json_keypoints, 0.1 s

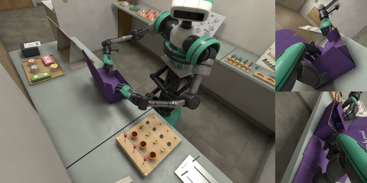R 539 -185 837, 39 13 -91, -13 99 9, 30, tips 15 16 107, 16 78 108, 6 43 74, -10 40 66, -21 39 59. L 526 107 875, 24 -51 -83, -9 84 -54, 53, tips 15 -26 123, 21 -95 124, 3 -94 125, -13 -87 121, -27 -82 110. Base. Camera 779 671 1574, -37 -57 -73, -89 45 11
{"right": {"points": [491.4, -200.8, 946.2, 542.0, -209.5, 834.9, 535.5, -160.0, 839.3], "thumb": [15.5, 15.7, 107.3], "index": [16.1, 78.3, 107.8], "middle": [6.1, 43.4, 74.1], "ring": [-10.2, 40.2, 65.7], "little": [-21.4, 39.5, 59.4]}, "left": {"points": [497.6, 167.3, 974.8, 522.9, 137.5, 855.6, 529.8, 75.9, 895.1], "thumb": [15.3, -26.3, 123.1], "index": [20.6, -95.1, 124.3], "middle": [3.0, -94.3, 125.2], "ring": [-13.0, -86.8, 121.4], "little": [-27.2, -82.1, 109.7]}, "base": [0.0, 0.0, 0.000]}

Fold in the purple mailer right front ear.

{"right": {"points": [493.7, -175.0, 947.4, 537.0, -184.9, 833.2, 530.8, -135.5, 837.5], "thumb": [15.4, 15.5, 107.3], "index": [15.4, 78.0, 107.5], "middle": [6.1, 43.4, 74.2], "ring": [-10.3, 40.3, 65.8], "little": [-21.1, 39.5, 59.5]}, "left": {"points": [499.9, 167.1, 964.6, 523.8, 134.7, 847.9, 529.9, 85.0, 877.4], "thumb": [15.2, -26.6, 123.8], "index": [20.7, -84.1, 125.7], "middle": [3.6, -81.7, 125.2], "ring": [-12.9, -85.2, 121.5], "little": [-27.1, -82.3, 109.6]}, "base": [0.1, 0.1, 0.000]}
